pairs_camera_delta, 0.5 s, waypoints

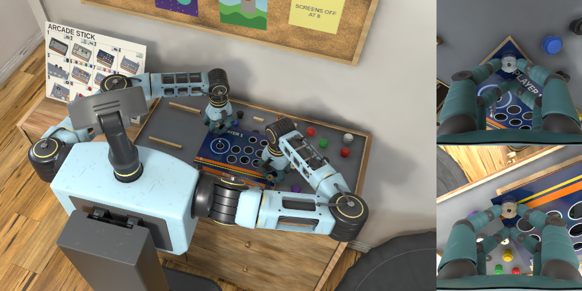R 178 90 1345, 1 59 81, -75 -53 39, 17, tips 18 -16 131, 19 16 131, -19 5 126, -19 -5 127. L 3 -63 1460, 2 59 81, 89 -38 26, 17, tips 19 16 131, 19 -17 131, -19 -5 127, -19 6 127. Base. Camera 1227, -1 -59 -81

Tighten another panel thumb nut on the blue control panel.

R: position x=+4 y=+19 z=-15 rotation rx=+1.0 ry=+46.0 rz=+62.7 grip=-15 thumb thumb_x=+1 thumb_y=+21 thumb_z=-9 index index_x=+0 index_y=-32 index_z=-18 middle middle_x=+0 middle_y=-18 middle_z=-10 ring ring_x=+0 ring_y=+18 ring_z=-11 | L: position x=-23 y=-3 z=+1 rotation rx=+1.1 ry=+44.7 rz=+60.8 grip=-15 thumb thumb_x=+0 thumb_y=-18 thumb_z=-7 index index_x=+0 index_y=+26 index_z=-12 middle middle_x=+0 middle_y=+12 middle_z=-7 ring ring_x=+0 ring_y=-13 ring_z=-7 | base forward=+0 left=+0 turn_left=+0.0
